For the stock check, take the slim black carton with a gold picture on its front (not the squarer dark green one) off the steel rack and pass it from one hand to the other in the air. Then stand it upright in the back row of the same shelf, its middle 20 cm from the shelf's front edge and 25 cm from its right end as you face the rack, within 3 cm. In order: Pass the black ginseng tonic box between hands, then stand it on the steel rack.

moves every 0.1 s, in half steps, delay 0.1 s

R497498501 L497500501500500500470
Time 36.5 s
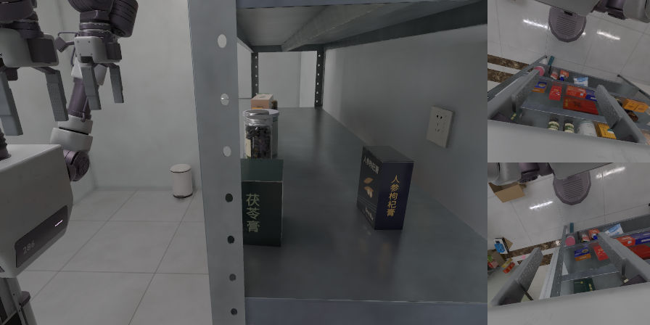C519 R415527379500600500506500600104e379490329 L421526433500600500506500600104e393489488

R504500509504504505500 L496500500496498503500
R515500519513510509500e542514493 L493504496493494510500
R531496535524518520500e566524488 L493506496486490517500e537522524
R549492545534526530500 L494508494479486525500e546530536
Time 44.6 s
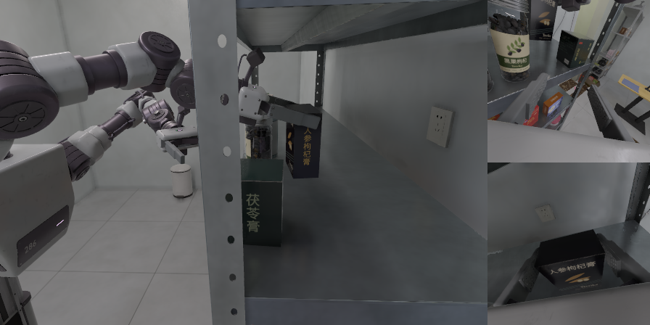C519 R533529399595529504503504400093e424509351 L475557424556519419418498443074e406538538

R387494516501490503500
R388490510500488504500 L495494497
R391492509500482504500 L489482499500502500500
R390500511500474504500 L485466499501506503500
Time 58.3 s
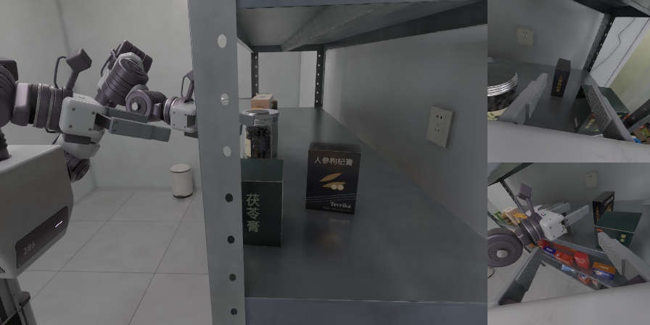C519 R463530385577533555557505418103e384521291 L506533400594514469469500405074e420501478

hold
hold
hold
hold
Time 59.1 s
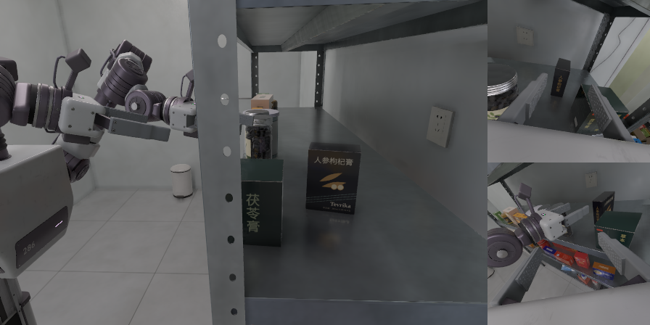C519 R463529385577532555557505418103e384521291 L505533400594514469469500405074e420501478

hold
hold
hold
hold
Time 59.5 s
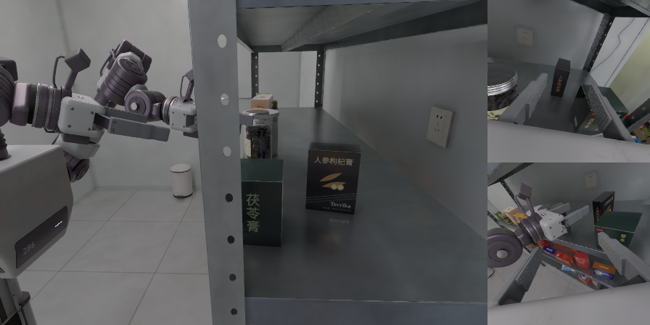C519 R463529385577532555557505418103e384521291 L505533400594514469469500405074e420501478

done
